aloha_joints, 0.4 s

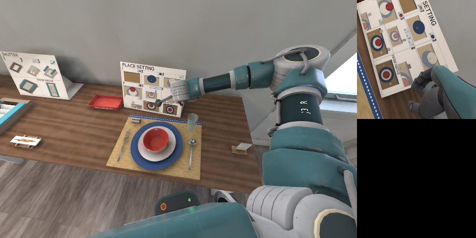R joints 98 39 -116 111 -139 69 -106, 575 -121 179, 10 -28 -95, 99 16 6, 24, tips 15 27 124, 24 67 126, 6 66 125, -10 40 66, -21 39 60. Torso joints 753. Base. Camera 125 -19 664, 56 -12 -82, -21 -98 0
[1.712, 0.689, -2.026, 1.936, -2.421, 1.197, -1.848, 0.25, 0.015, 0.027, 0.124, 0.024, 0.067, 0.126, 0.006, 0.066, 0.125, -0.010, 0.040, 0.066, -0.021, 0.039, 0.060, 0.753, 0.000, 0.000, 0.000]

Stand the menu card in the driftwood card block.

[1.755, 0.738, -2.048, 1.961, -2.399, 1.192, -1.945, 0.26, 0.015, 0.028, 0.125, 0.024, 0.067, 0.126, 0.006, 0.067, 0.126, -0.010, 0.040, 0.066, -0.021, 0.039, 0.060, 0.753, 0.000, 0.000, 0.000]
